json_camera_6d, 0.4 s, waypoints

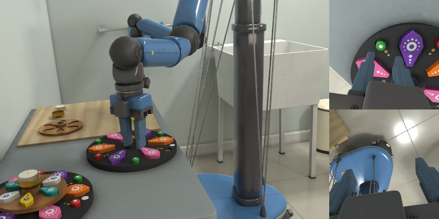R -133 -223 1848, 6 95 30, 14 -30 94, 94. L -76 80 900, 6 95 30, -84 -11 53, 30. Base. Camera 1207, -6 -95 -30
{"right": {"position": [-0.133, -0.223, 1.848], "rotation": [-0.989, 0.018, 0.150, 0.138, -0.304, 0.943], "gripper": 0.094}, "left": {"position": [-0.076, 0.080, 0.900], "rotation": [-0.534, 0.282, -0.797, -0.843, -0.109, 0.527], "gripper": 0.030}, "base": [0.000, 0.000, 0.000]}

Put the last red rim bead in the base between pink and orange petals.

{"right": {"position": [-0.133, -0.223, 1.848], "rotation": [-0.989, 0.018, 0.150, 0.138, -0.304, 0.943], "gripper": 0.094}, "left": {"position": [-0.087, 0.032, 1.039], "rotation": [-0.534, 0.285, -0.796, -0.843, -0.109, 0.527], "gripper": 0.030}, "base": [0.000, 0.000, 0.000]}
